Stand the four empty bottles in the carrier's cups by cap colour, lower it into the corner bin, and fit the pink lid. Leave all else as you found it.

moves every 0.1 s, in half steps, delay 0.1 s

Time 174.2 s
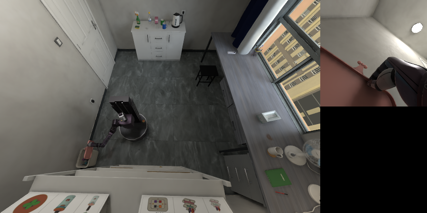C563 R223923293400502490497400508000t512533605i514542605m504543604r490545600l477541591e298947360

B552470484
Ri500488495l501499500 B548472485
B542476487
B536479489
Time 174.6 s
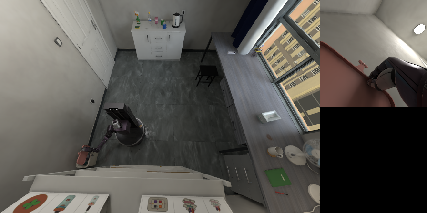C563 R206923278400502495498400509000t514534604i518544606m504544604r490545600l475541592e284947340

Ri498486494l500499500 B529484491
B522488493
Rt503520491i499487495 B513493496
Ri502489496l500499500 B505497499
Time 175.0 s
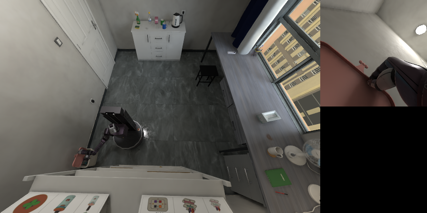C563 R197923270400502498498400509000t513534604i515544606m504544604r490544600l476541592e275947329

hold
Ri498487494
hold
hold
